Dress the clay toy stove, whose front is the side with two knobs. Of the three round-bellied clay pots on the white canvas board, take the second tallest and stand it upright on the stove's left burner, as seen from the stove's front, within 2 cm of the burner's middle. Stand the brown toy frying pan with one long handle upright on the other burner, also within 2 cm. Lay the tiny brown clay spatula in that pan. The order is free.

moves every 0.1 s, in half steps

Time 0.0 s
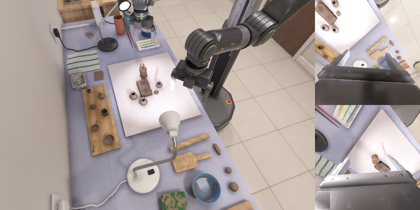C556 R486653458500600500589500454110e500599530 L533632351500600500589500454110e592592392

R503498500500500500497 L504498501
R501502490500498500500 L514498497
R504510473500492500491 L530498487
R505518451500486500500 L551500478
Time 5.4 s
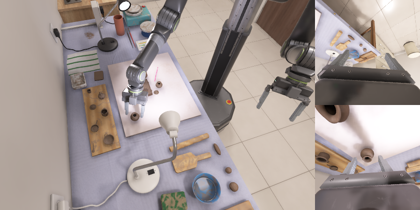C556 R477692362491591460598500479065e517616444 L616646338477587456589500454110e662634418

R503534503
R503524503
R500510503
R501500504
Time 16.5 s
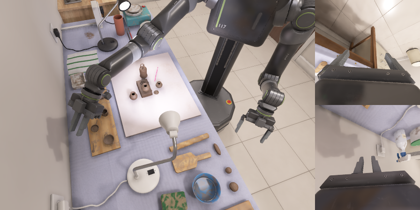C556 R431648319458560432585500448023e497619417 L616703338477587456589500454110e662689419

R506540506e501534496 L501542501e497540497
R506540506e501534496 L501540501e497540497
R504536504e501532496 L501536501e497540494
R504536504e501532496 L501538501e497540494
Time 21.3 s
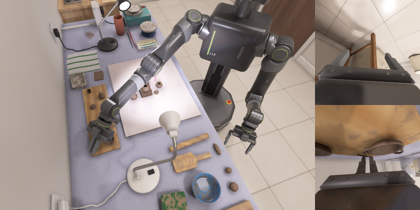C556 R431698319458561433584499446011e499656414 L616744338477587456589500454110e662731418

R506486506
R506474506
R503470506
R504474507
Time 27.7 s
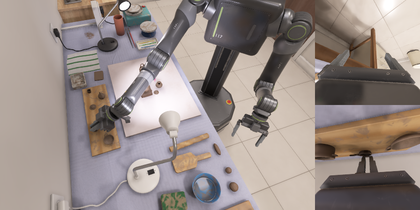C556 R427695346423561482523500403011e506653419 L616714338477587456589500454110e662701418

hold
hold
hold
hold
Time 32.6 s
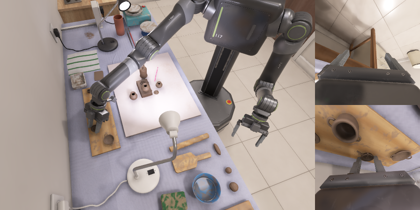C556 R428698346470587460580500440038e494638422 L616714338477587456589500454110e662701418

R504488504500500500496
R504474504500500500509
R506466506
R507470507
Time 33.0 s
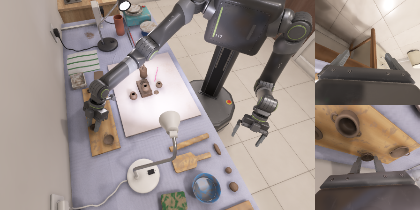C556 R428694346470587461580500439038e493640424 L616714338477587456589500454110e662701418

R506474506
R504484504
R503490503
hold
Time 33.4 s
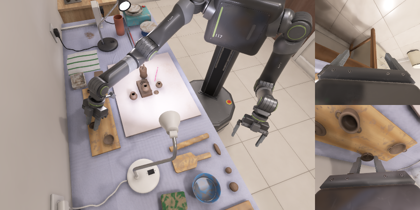C556 R428691347470587460580500440038e492641425 L616714338477587456589500454110e662701418

hold
hold
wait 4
R506494506 L501496501
R506486506e501488499 L501486501e497488497
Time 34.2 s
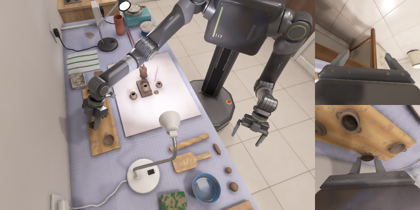C556 R429690347470587461580500439038e492641425 L616713338477587456589500454110e662701418

R503472503e503468494 L501474501e497474497
R504458501e501456493 L501462501e497464497
R506450503e501454496 L501452501e497460491
R504448504e500454497 L501450501e497458491
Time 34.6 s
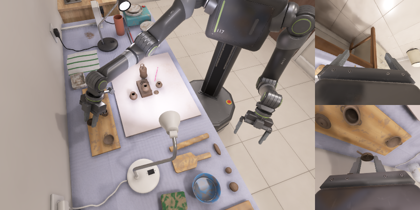C556 R429681347470587460580500440038e492634425 L616704338477587455589500454110e662694417

R504454504e501454496 L503456500e497460494
R503458503e503454494 L503460500e499460496
R503460503e503454494 L501464501e499462499
R504460504e503454494 L501462501e497462497
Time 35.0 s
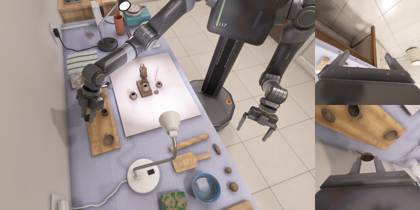C556 R428672347470587460580500440038e492626425 L616695338477587456589500454110e662685417

R504458504e503454494 L501460501e497460497
R504458504e503454494 L501460501e497460497
R504458504e503454494 L501462501e497460497
R504458504e503452494 L501460501e497460497
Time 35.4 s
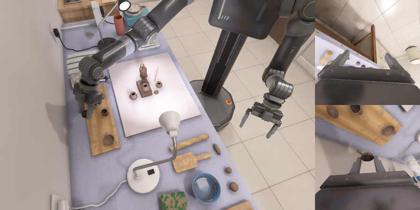C556 R428663347470587460580500440038e492617425 L616686338477587456589500454110e662677417

R504458501e501452493 L501460501e497458497
R504456501e501452493 L501460501e499460496
R504460504e503454494 L503462500e497462497
R504466504e503454494 L503468500e499460501
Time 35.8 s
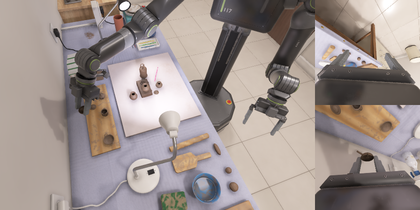C556 R428655347470587460580500439038e492608425 L616678338477587455589500454110e662668417

R504478504e504460493 L501480501e499468504
L501492501
hold
hold
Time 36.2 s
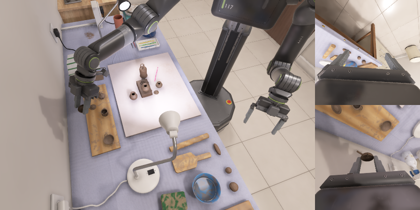C556 R428653347470587461580500440038e492604425 L616677338477587456589500454110e662664418

hold
hold
R515500518499498501500
R529506536500494500500
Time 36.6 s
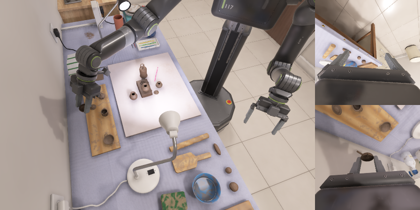C556 R430654349470587460580501441038e492608427 L616676338477587456589500454110e662664418

R545518554500488500500
R558520567500484500500
R567526577500484500500
R570526580499482499500
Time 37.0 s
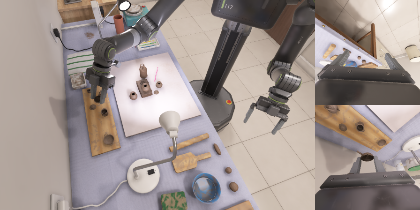C556 R443659363474586457587501450038e493628446 L616676338477587456589500454110e662664418

R570528580500482497500
R569530581501482499500
R570530580500482500500
R570528580500482500500
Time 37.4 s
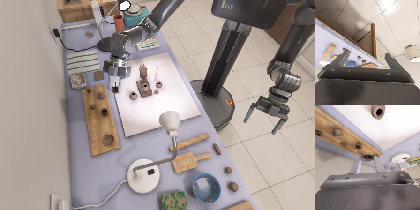C556 R458665381480586453593501462038e496641467 L616676338477587456589500454110e662664417

R570528582501482499500
R569528581500480497500
R570528580499480499500
R570530580500482500500
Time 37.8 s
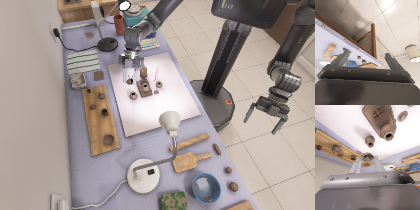C556 R473672399487586451597501476038e500646489 L616676338477587456589500454110e662664417

R567528580501482499500
R563530573501482499500
R548542554500488500500
R531552534500494500500
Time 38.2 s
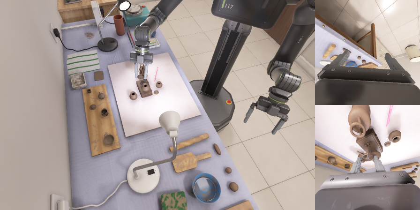C556 R484680413493586450599501486038e508648507 L616676338477587456589500454110e662664417

R515548516
R506540506
R501526501
R501514501500500500500
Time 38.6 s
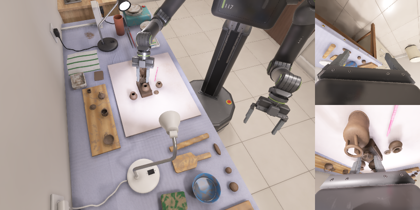C556 R485688414493586450599500487038e514651509 L616676338477587456589500454110e662664417

hold
hold
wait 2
R500498500
R499498499
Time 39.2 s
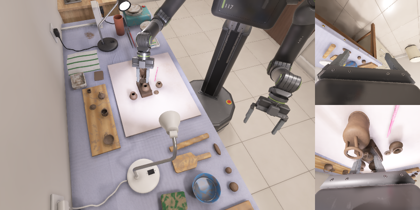C556 R485689413493586450599500487038e514651509 L616676338477587456589500454110e662664417

hold
R501498499
hold
hold
R501498501500500500516
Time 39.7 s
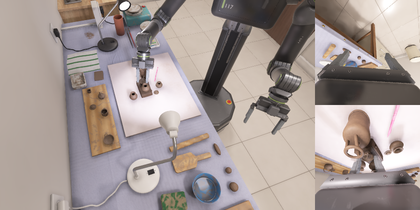C556 R485689413493586450599500487038e514652508 L616676338477587456589500454110e662664417

hold
hold
hold
R501496501
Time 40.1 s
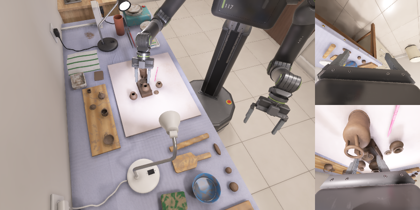C556 R485689413494587450599500487054e514651508 L616676338477587456589500454110e662664417

R501482501
R503464500
R503444500
R501430501500500500515
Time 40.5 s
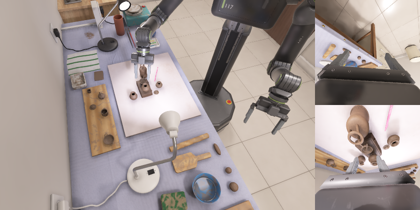C556 R485679413493586450599500487054e510649509 L616676338477587456589500454110e662664417

R501426501
R501432501500500500521
R503446500
R503460500500500500523
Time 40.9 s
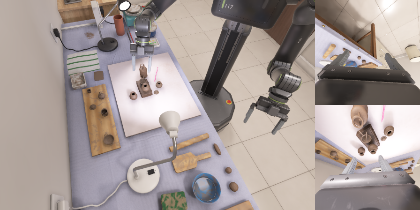C556 R485666413493587450599500487074e500642509 L616676338477587456589500454110e662664417

R501476501
R501486501
R503492500
R503496500
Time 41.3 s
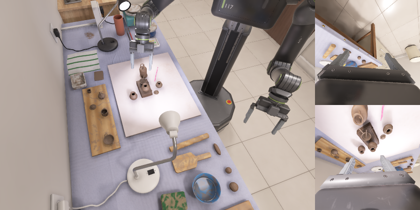C556 R485664413493587450599500487077e498640509 L616676338477587456589500454110e662664417

hold
hold
hold
hold
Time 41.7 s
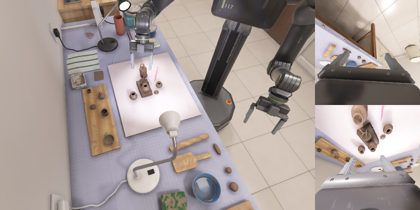C556 R485664413493587450599500487077e498640509 L616676338477587456589500454110e662664417

hold
hold
hold
hold
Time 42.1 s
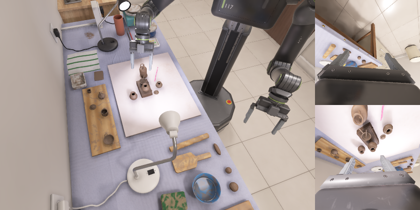C556 R485664413493587450599500487077e498640509 L616676338477587456589500454110e662664417

done
